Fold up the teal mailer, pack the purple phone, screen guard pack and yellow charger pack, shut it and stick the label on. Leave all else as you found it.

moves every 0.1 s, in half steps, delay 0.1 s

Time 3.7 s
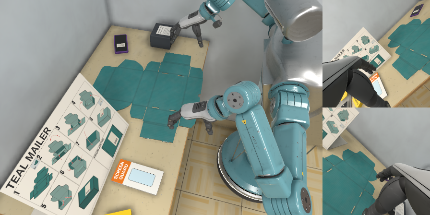C552 R523652453500600500404500527096t515488623i521606624m504606625e572616515 L519657354500600500596500473096t515512623i521394624m504394625e573652297

hold
B499505500
B498517501
B496533502
B494546503
B493552503
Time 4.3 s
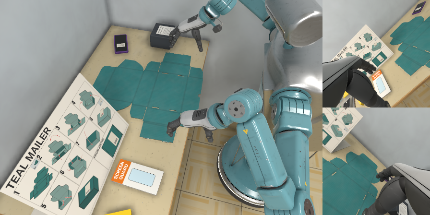C552 R521653443500600500404500527096t515488623i521606624m504606625e570616507 L518657344500600500596500473096t515512623i521394624m504394625e572652290

B493551502
B494544502
B495532502
B498516501
hold
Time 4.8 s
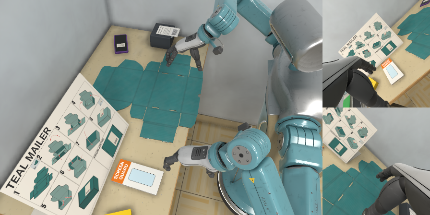C552 R518652418500600500403500526096t515488623i521606624m504606625e566616482 L516658319500600500597500474096t515512623i521394624m504394625e570652264

hold
hold
hold
hold
hold
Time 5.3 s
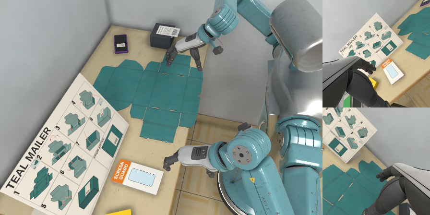C552 R518652419500600500403500526096t515488623i521606624m504606625e566616481 L515657320500600500597500474096t515512623i521394624m504394625e569652264

R500498500 L500498500
R503488499e495506497 L503488499e503490499
R503472499e493506496 L503474499e508472497
R503458499e495498493 L503460499e513456497
R503456499501500503500e498492490 L503456499501500503500e513450497
R503458499e500488491 L502456501e513450497
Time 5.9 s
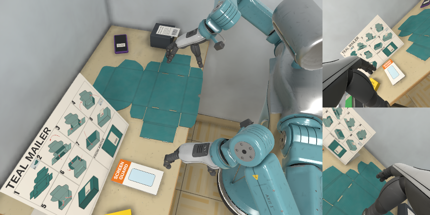C552 R518647419500600500403500526096t515488623i521606624m504606625e565616480 L516652320500600500597500474096t515512623i521394624m504394625e571647263

R501466498e504484493 L500466500e513454497
R500464500e506480492 L500464500e515448496
R500460500e506476492 L500460500e517442497
R500456500e507474490 L500456500e520434496
R500456500e507474490 L500454500500500500500e521428497
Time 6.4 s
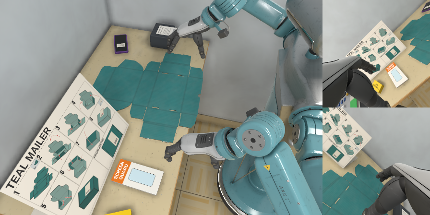C552 R519636418499600500403499526096t515488623i521606624m504606625e566611478 L516641320499600500597501474096t515512623i521394624m504394625e575633262

R498458499e507476490 L500454500e521430497
R498460499e505478489 L500460500e519434498
R497460501e505478489 L497460501e521432497
R499462502e504484488 L497462501500500500500e521430499
R497472501499500497500e501492489 L497472501e519438498
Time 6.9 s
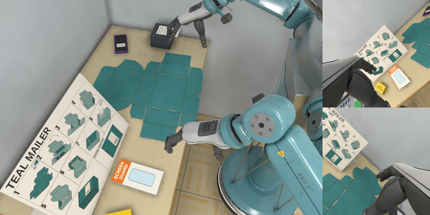C552 R518625418499600500403499526096t515488623i521606624m504606625e567605475 L516630320499600500597501474096t515512623i521394624m504394625e580614262

R496486500e498504490 L497484501e514456498
R497498501e496512494 L497496501500500500500
hold
hold
L501496498
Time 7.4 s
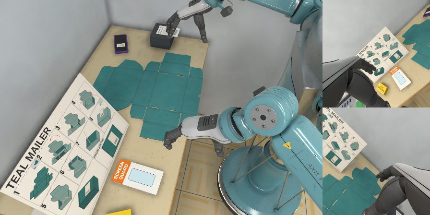C552 R518622419501600500403501526096t515488623i521606624m504606625e567605473 L515626320500600500597500474096t515512623i521394624m504394625e583604262

hold
hold
R496504504498498499500
R490508511496494498500e497524505
R483516521494492499500e499542515
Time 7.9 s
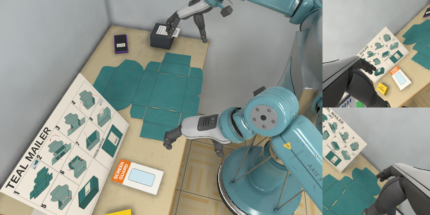C552 R518621419500600499403501526096t515488623i521606624m504606625e567606473 L515626320500600500597500474096t515512623i521394624m504394625e583604262

R476526530490490497500e498558517
R471534544488490496500e504572524
R469546558488490496500e509584527
R467558575489490499500e515594528
R468572591492494498500e524602528
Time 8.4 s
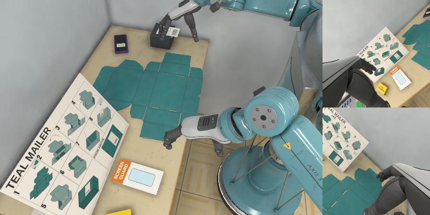C552 R511629428503600491402505517096t515488623i521606624m504606625e568621478 L515626320500600500597500474096t515512623i521394624m504394625e583604262

R473586607495498497500e534604526
R483598619497500496500e543602526
R494608629500504496500e553600524
R508614631505506494500e556592521
R523614628509506491500e560580519
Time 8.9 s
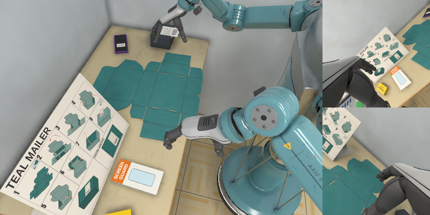C552 R506652457507599486401509514096t515488623i521606624m504606625e577648485 L515626320500600500597500474096t515512623i521394624m504394625e583605262

R535606618512506490500e560568514
R539592605512506490500e555556512
R540576585512504490500e546544507
R533558563509504491500e535532506
R522536540507502495500e523518503
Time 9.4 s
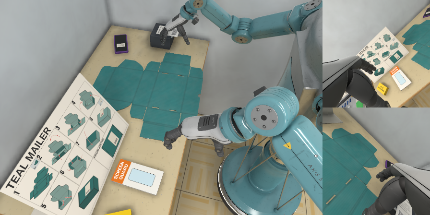C552 R515679487515599493403516520096t515488623i521606624m504606625e592666489 L516626320500600500597500474096t515512623i521394624m504394625e583605262

R511516519
R504504506
hold
hold
L500508504502502501500m500501500
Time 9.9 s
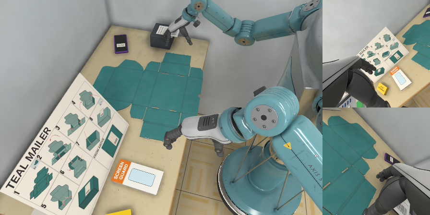C552 R518684492517599496404517521096t515488623i521606624m504606625e595668489 L515626320500600500597500474096t515512623i521394624m504394625e583604262

Rt500506501i500494501m500494500 L501546525510506507500t500494501i500506501m500506500
Rt500511501i500489501m500488500 L504586547518512513500t500489501i500511501m500512500e465656503
Rt500511501i500488501m500488500 L496592556517512511500t500489501i500512501m500512500e470638510
Rt500511500i500490500m500489500 L488572556511508505500t500491500i500508500m500506500
Rt500509501i500495501m500498500 L485556557506506505500t500491501i500505501m500502500e493490501
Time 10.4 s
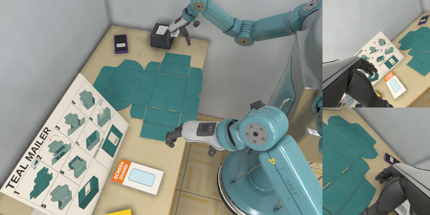C552 R518683492517598496404517521083t515498624i521595626m504596625e595668489 L515640328494599510594509468083t515502624i521405626m504404625e578627262

Rt500502500i500499500m500498500 L482556554507504504500t500498500i500502500m500503500e471532517
Rt500507500i500496500m500497500 L474554561504502500500t500492500i500504500e436588544
Rt501520499i500487500m500492500 L468552569502500496500t501479499i500513500m500508500
R500500500t500499500i500500499m500498500 L466552577498500495500t500500499i500500499m500503500
Rt500494500i500503500 L462560590496498491500t500506500i500497500m500501500
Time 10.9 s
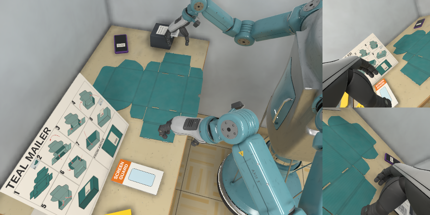C552 R518683492517598496404517521063t515510625i521586626m504589625e595668489 L509654344493599514593511466063t515490625i521413626m504410625e567640270

L454570606491494487500e413560615
Ri500502500 L450576618486490484500i500498500e415544630
L454576620483488480500
L460580616480488477500
L467578606480486477500
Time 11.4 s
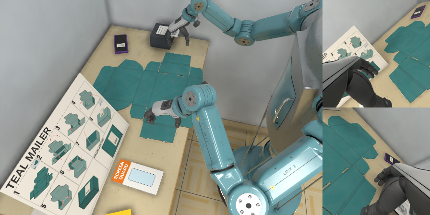C552 R518683492517598496404517521070t515505625i521589626m504589625e595668489 L498673372506600505596495471070t515496625i521411626m504411625e545654301

L480552566487490487500
L493520523
hold
hold
hold
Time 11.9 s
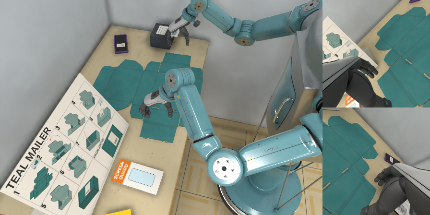C552 R518683492517599496404517521070t515504625i521589626m504589625e595668489 L494683386517598495596482478070t515496625i521411626m504411625e540655321

hold
R500500500
hold
R499500502
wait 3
R468514497 L471516508
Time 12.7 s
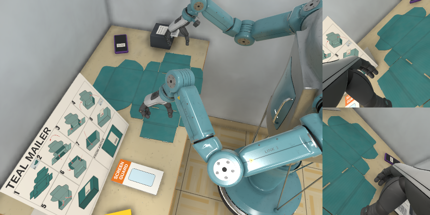C552 R518683492517598496404517521070t515504625i521589626m504589625e595668489 L494683386517598496596483478070t515496625i521411626m504411625e540655320

R439530496 L445534515
R437554496 L446556513
R457572496 L466570510
R477582497 L484580505
R489582499 L492580503
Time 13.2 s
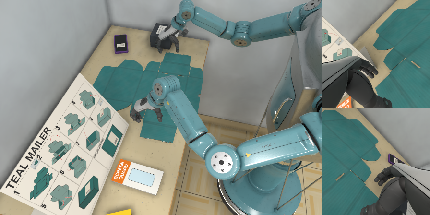C552 R506696491517598496404518521070t515504625i521589626m504589625e589666485 L484696389517598496596482478070t515496625i521411626m504411625e540657326

R498564499 L499560502
R504536497 L503534499
R504514491 L505514498
R503506481 L507504495
R497506470 L502504483
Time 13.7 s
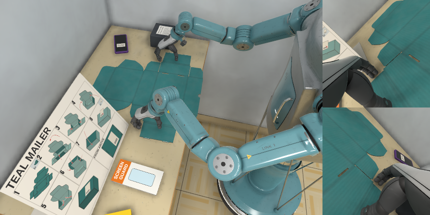C552 R506706490516599496404517522070t515504625i521589625m504590625e592670482 L484706389516599496596483478070t515496625i521410625m504411625e543661326

R494506463 L494504468
R491506460 L490504462e500494469
R491506460499500497500 L490504462
R496506473i501501500 L493504474
R504506488 L502504487
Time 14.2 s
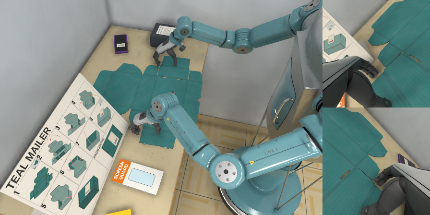C552 R504706482516599496404516522070t515504625i520589625m504589625e590671479 L483706382516599496596484478070t515496625i521411625m504411625e543661320

R525506490499500497500 L520504492499500497500
R547506486499502497500 L539504488499502497500
R562506484499504497500i501499500m500499500 L552504486499504497500
R567506487i501498500 L554504487499504497500i500502500
R568506485500504496500i501497500 L552504486499504497500
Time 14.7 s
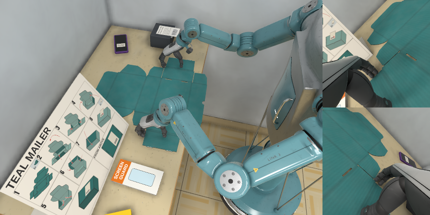C552 R513706478515599496404516524071t515504625i522592625m504590625e597676479 L490706379516599496596484476071t515496625i521409625m504410625e546663315

R566504484500504496500i500497500 L552504486
R561504486 L548504488499504497500i500502500
R551504487499502497500i499497501 L541504489
R530504493 L526504493
R513500497m500500501 L511500496m499501500
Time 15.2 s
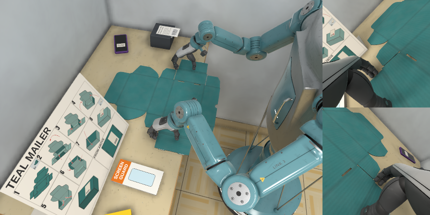C552 R528707475515599496405515526071t515504625i522590625m504589625e609683480 L502706376516599496595484473070t515496625i521411625m504410625e550665307

R499482506i500496500 L497480501
R495462511 L490460502
R496466509499502497500i500499500 L492466503i500499500
Ri500502500 L497486501m501500500
hold
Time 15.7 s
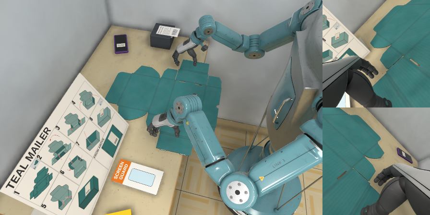C552 R528701476517599495405517527069t515504625i521587626m504589626e607681481 L501701376517598496595483474070t515496625i521412625m503411625e549663307

R500500500
R499496502496502500500t500501500i500498500m500497500 L505500503499504502500t500499500i500503500m500503500
R496486509477512497500t500504500i500496500m500495500 L528502516501526507500t500496500i500505500m500505500
R489474517454522493500 L554504531500548513500e511500479
R483470521444528492500t500504500 L567506540500558518500
R479474521442530491500t500502500i500499500m500498499 L569506541500560518500i500502500
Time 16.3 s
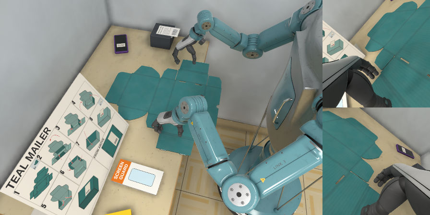C552 R527698477518596478408524531064t515507625i521585626m504585626e604680481 L507701379511599493589487457063t516493625i521415625m504415625e550664305

R472482520442530491500t500511500i499493500m500496499 L569506541501562516500t500490500i500507500m500504500
R468488520442530491500t499500500i500499500m500499500 L570504539501562516500t499500500i500501500m500501500
R464496518441530493500t500499500m500501500 L570504539501560516500t500492500i500504500m500503500
R465504516441530493500 L568506538501560516500t500503499i500496500m500498500
R464510513444530492500 L568506538501560516500
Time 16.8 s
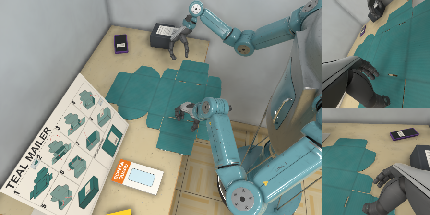C552 R519693481511568427420550534057t515511625i521583626m504583625e595674480 L524702390490599493554500416055t515489625i521419625m504417625e553665302

R465512512444530492500 L568506538501560516500t500504500
R465516512444530492500 L568506538501560516500
R469518509446528491500 L568506538501562516500
R480512504467518495500 L566506538501562516500
R493504501487508498500 L562506533499556515500
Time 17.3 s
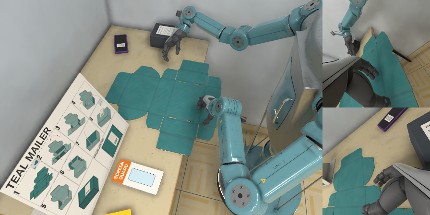C552 R509694483492521403433571521060t515509625i521584626m504584625e588667481 L542704401473596504501505400060t515491625i521416625m504416625e552665303

L539514520500536509500e489494513
L514524507
R500502500 L499530502
L497530501
L496532500
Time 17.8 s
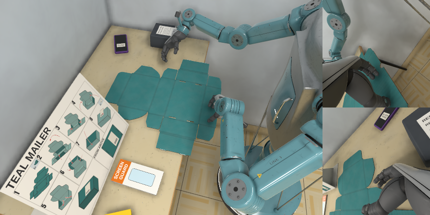C552 R508694483489516402434572519060t515509625i521584626m504584625e588667481 L550708406468594512473504404060t515491625i521416625m504416625e551665306

R500500496 L493530501
R492504471496500500500 L496518500
R486508444490500502500
R481510430489500504500 Lt500500499
R480508428488500505500
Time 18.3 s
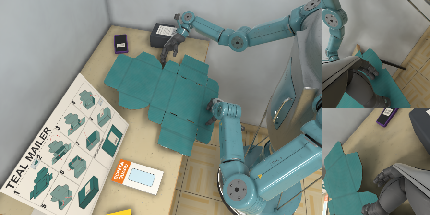C552 R507695477489512401433573517060t515509625i521584626m504584625e588669478 L549713406468594512474504404060t515491625i521416625m504416625e552667306

R480508428487500504500
R482508433487500503500 L496496503
R487504458 L481468515503500508500
L461440530505500516500
R500500500 L437438538506498519500t499500501
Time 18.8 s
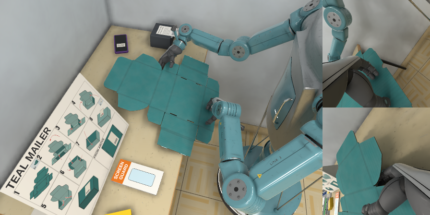C552 R502696460489503401431572510060t515509625i521584626m504584625e587673468 L547711407466593513474504404060t515491624i521416625m504416625e551666306

L419460538505498516500
L411492534507500517500
L417518528507500517500
L450528515503500513500
L482526504
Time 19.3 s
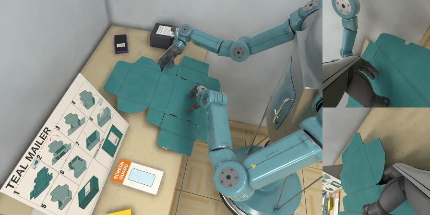C552 R502696460488503401431572510060t515509625i521584626m504584625e587673468 L527704416452586518474505404060t515491625i521416625m504416625e546663314

L500526500t501500500
R501498498501500503500 L499530497502500501500t501499500
R513488493504498518500 L499530497503500504500
R526478488510496534500i500496500e544542484 L500526496502500510500t503497500
R535474484514496538500i500494500e560550492 L500524496504500513500t504497500i501498500
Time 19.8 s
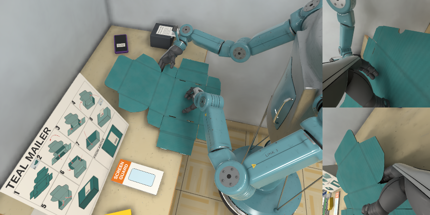C552 R503696460489504401428568511062t515509625i521589625m504584625e588675466 L525707417448583519474505404061t512493624i520417625m504416625e547665314

R540476482515496537500i500493500e568548498 L500524496504498513500t505497500
R543482481518498536500i500492500e572544503 L500522496503498513500t505496500i502498501
R546488480520498537500i500492500e576538509 L499520497502498514500t506496500
R546492480521496538500e575530515 L499518497504498515500i503498501
R543496481524496537500i500494500m500498500e575524520 L501518498502498514500t506496500
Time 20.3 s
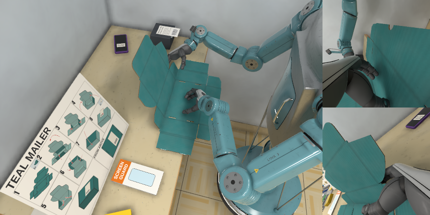C552 R513691456486517402410538519061t515509625i521585625m504586625e606687466 L525707417437575522473506404061t513492624i520416625m504416625e552670312

R543504481522498536500e578520519 L502518496502498514500t506496501
R545508482520500537500e581516513 L502520496502498514500t506496501
R544514484518502536500e574516495 L502520496503498513500t506496501
R541520485516504535500m500497500e565518477 L499520497503498513500
R540526487514504534500i500498500e563514478 L499518497
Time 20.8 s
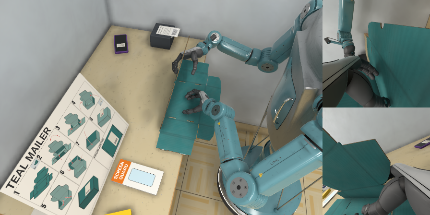C552 R525692452478531407403502524060t515509625i521582625m504586625e626692469 L525707417427564525473507404060t514491624i521416626m504416625e558674311

R538530487513502533500i501499500e559508485 Lt506496500
R534534490513502529500i501500500m501496500e554502491 Lt507496500
R530534490512504526500i500501500e544500493
R519524494i500503500m501495499e527500496
R507514499502500505500e510500498
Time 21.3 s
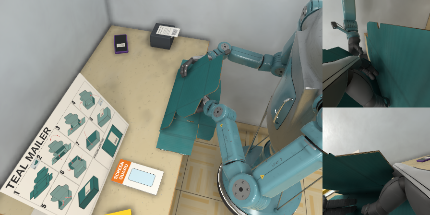C552 R533698449465534413408471525060t515509625i522581625m504586626e640694465 L525708417425561525473507404060t514490624i521415626m504416625e559676310

Rm500493499
Ri500501500m499492499
Rm499491499 Lt507497500i502500500
R500506500m499490499 Lt508497500
hold
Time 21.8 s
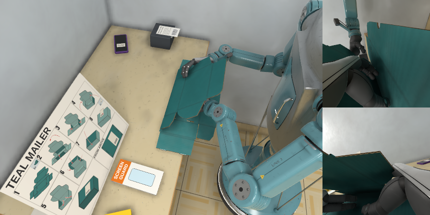C552 R534699449464534413409468525062t515509625i521584625m505588625e641694465 L525708417425561525473507404060t514490624i521415626m504416625e559676310

Rm499490499
Rm499490499 Li502501500
Rm500489498
Rm500489498
hold
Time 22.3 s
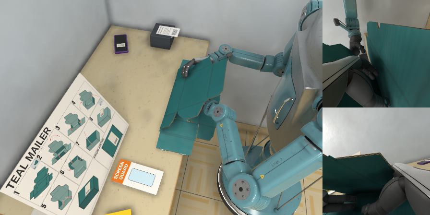C552 R534699449464534413409468525061t515509625i521584625m504586625e641694465 L525708417425561525473507404060t515491624i521415625m504416625e559676310

hold
Rm500489498 Lt508497500
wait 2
Lt509496501
Li502502500
hold
Rm499490499 Li501502500
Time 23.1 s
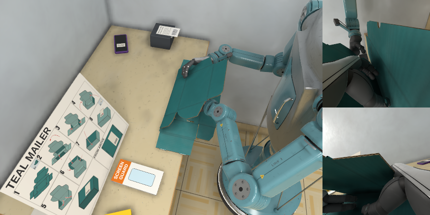C552 R534699449464534413409468525060t515509625i521584625m504584625e641694465 L526707417425561525473507404060t515491625i522415625m504416625e559676310

hold
Lt509497500
Li501502501
Rm500491499
Li500502501
hold
Lt509497499
Li501502500
R498504499499500493500m500492499 Lt503496500i500501500m500501500
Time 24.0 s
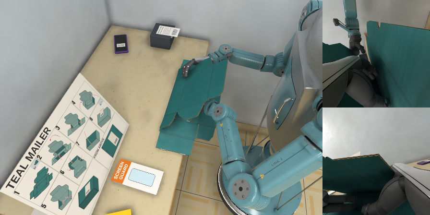C552 R534699449464534413409468525060t515509625i521584625m504584625e641694465 L525707417425561525473506404060t515491624i521415626m504416625e559676311

R484488505493498479500 Lt501492500i500504500m500502500
R466472510487494464500
R452466516482494455500 Lt502495500i501503500
R444470519478494451500m501499499 Lt502499500
R438480521474496449500m501501500 Lt502501500m500499500
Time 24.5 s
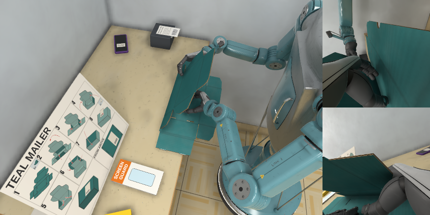C552 R527693451476532408403495524056t515509625i521584625m504577625e634691474 L526708417425561526473507404054t513486624i519416626m504418625e559676310

R433490522471496450500m501503500 Lt502502500i502501500
R435500523472498453500m500504501
R437508522472502457500m499505501 L497510496
R452514516479502465500m499505501 L499488497495500488500t502502501
R468514520487502476500 L498468499490500475500t502503501
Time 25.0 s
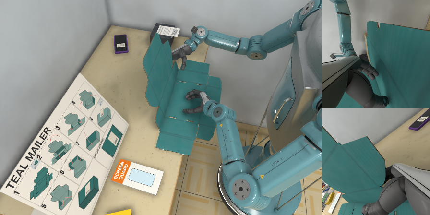C552 R511691456488514402410540517059t515509625i521584625m504582625e611683482 L525708417426562525473507404055t513487624i520416625m504417625e559676310

R493504555495500488500 L494466508487502462500t501503500i501499500m500499500
R516496597 L487486516483502453500i500499500
R527494621 L482498522481502448500
R530490611502502501500 L481500524482502446500
R543478553506504510500 L483498521486502453500
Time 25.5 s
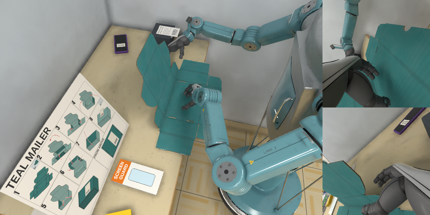C552 R513691477489511401413548515060t515509625i521584625m504584626e605675489 L523704420454588515474504403059t515490624i521416626m504416625e545663317

R560470487512504521500 L484500519487502458500
R572466449515504528500 L485500517487502460500
R585464437519504534500 L483502521485502454500
R595470431521504539500 L483504521487500455500
R603480428521504542500 L491512513493500474500
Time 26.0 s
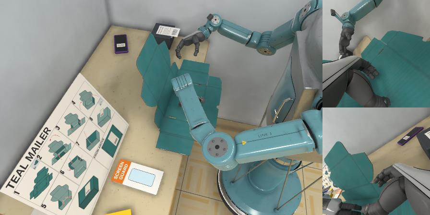C552 R530683471481521404406525524060t515509625i521584625m504584626e626683489 L520705425493600503473501404060t515490624i521416626m504416625e539655332

R604492427523506543500 L499522502
R601506427524506546500e622526407 L501526498500500500500
R598520433524504546500e614514392 L500522500
R594536437524504546500 L501520498
R589548442526504546500e601482396
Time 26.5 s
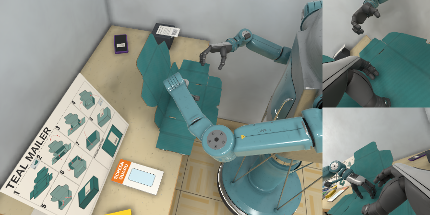C552 R556685453466532412406481529060t515509625i521584625m504584626e659690469 L520707426500600501473501404061t515492624i521416626m504416625e539655338

R583562445527504545500e592470419 L500520496t500498501
R575574448525504544500e570466436
R567584451525504544500e544474448
R558592455527504545500e520488461 Lt500497501i500499500
R546598458529502546500e495504479
